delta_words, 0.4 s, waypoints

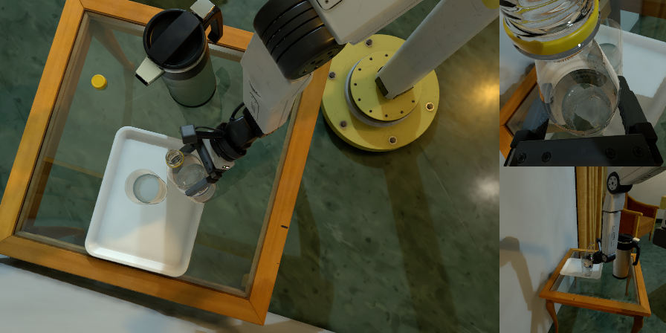R -115 931 90, -76 45 -48, -43 22 88, 61. Camera 1543, 0 99 11, 100 0 0

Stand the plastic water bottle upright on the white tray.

R left 16 down 9 away 25 tipaway 9 ccw 1 tipleft 8 close 10
